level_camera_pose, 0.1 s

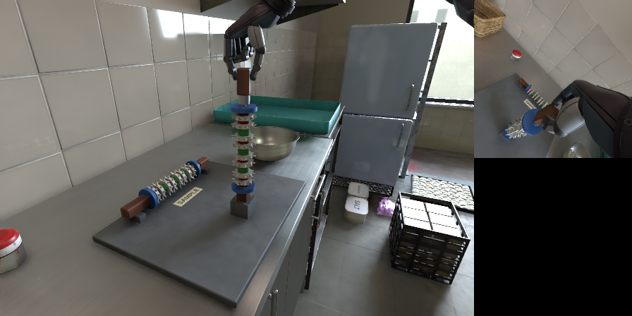R 11 52 507, 0 100 0, -94 0 35, 11, tips 12 21 104, 13 53 105, 6 37 57, -8 34 52, -17 33 47. Base. Camera 372, 0 40 92, 100 1 0
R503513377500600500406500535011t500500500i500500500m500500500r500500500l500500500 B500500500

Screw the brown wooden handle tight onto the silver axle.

R502513376500600501423500564000t502511497i501490497m500500498r500500499l500500499
